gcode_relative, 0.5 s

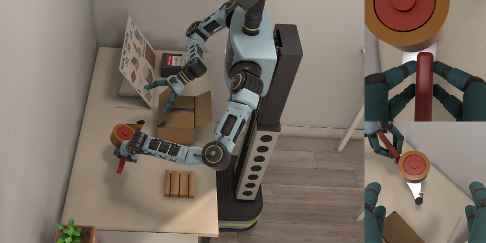R 407 70 267, 75 40 -54, 62 -71 33, 112, tips 19 -66 131, 19 66 131, -19 66 131, -19 -66 131. L 528 281 142, 32 -37 -87, -92 11 -39, 15, tips 18 15 130, 19 -16 131, -19 -16 131, -19 15 130. Base. Camera 344 1316 1609, -3 -64 -77, -100 -2 6

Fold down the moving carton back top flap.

T1 G91 G1 X-18.8 Y46.3 Z-4.4 A11.0 B9.8 C4.3 S111.7
T2 G91 G1 X6.8 Y2.5 Z34.2 A15.4 B-22.4 C-21.4 S0.2
